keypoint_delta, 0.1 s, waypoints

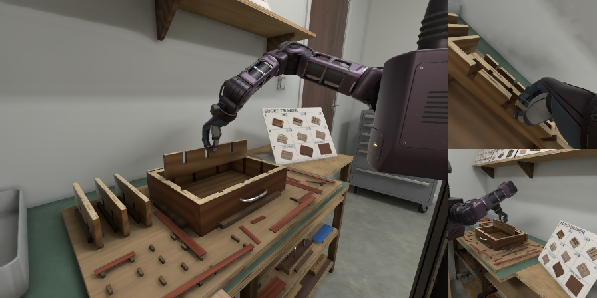R -39 160 637, 0 100 1, -69 0 72, 7, tips 13 30 105, 20 49 105, 5 49 105, -8 35 47, -18 36 43. Base. Camera 322, 0 25 97, 100 0 0

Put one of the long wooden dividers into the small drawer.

R500507500495501505505501495t502515494i499493497m500492496r500500501l500500500 B500500500
